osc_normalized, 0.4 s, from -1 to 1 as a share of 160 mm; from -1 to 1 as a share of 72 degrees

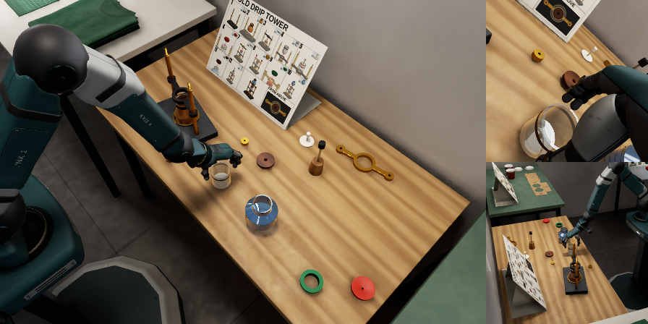R 543 -80 77, 0 0 -100, 98 -19 0, 75, tips 15 2 124, 24 92 125, 7 92 125. Base. Camera 185 -549 966, 39 41 -82, 72 -69 0

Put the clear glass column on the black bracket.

[-0.002, 0.001, -0.042, 0.000, 0.000, 0.000, -0.55, -0.001, 0.017, 0.000, 0.000, -0.016, 0.000, -0.001, -0.018, 0.000, 0.000, 0.000, 0.000]
